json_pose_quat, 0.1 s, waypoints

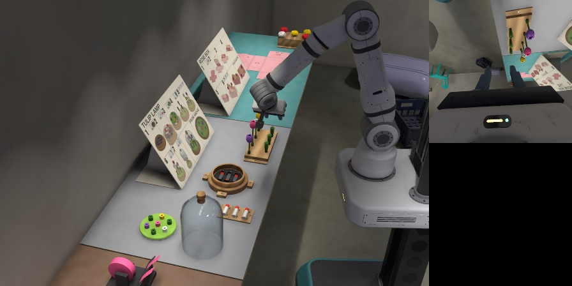R 408 -140 254, -23 -61 -76, 95 -31 -4, 41. Camera 546 1463 1209, 4 -83 -56, -100 -4 -1
{"arm": {"position": [0.408, -0.140, 0.254], "rotation": [0.191, 0.755, 0.555, -0.292], "gripper": 0.041}}

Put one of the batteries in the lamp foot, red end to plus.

{"arm": {"position": [0.446, -0.088, 0.244], "rotation": [0.139, 0.780, 0.586, -0.171], "gripper": 0.024}}
